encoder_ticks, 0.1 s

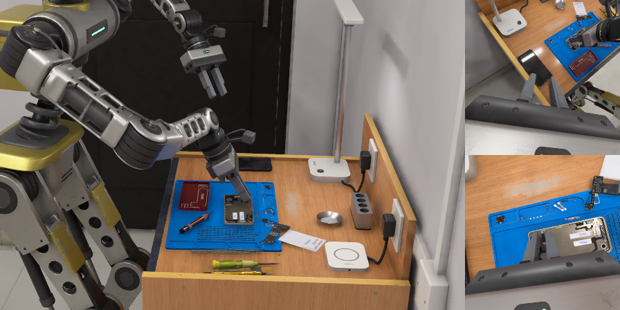R joints 60 12 -94 92 -149 72 76, 456 41 25, 49 12 -86, 24 -97 0, 13. L joints 44 112 -66 143 -98 28 2, 319 294 191, 50 -35 -79, -57 -82 0, 28. Torso joints 387. Base. Camera 797 -1607 825, -20 90 -38, 97 23 3
2733,2184,978,3097,349,2873,2915,13,2547,3318,1294,3673,934,2363,2071,28,387,0,0,2048

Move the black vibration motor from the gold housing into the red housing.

2730,2181,976,3087,348,2865,2912,13,2547,3318,1294,3673,935,2363,2071,28,387,0,0,2048
